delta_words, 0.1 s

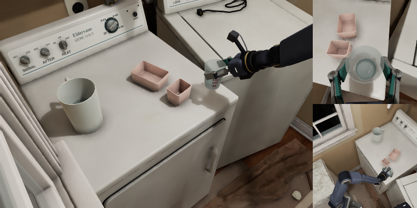R 180 577 662, -61 62 50, 64 1 77, 70. Camera 1618, -2 75 66, 100 3 0

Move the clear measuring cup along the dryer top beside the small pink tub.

R right 3 down 21 away 14 tipaway 1 cw 2 close 4
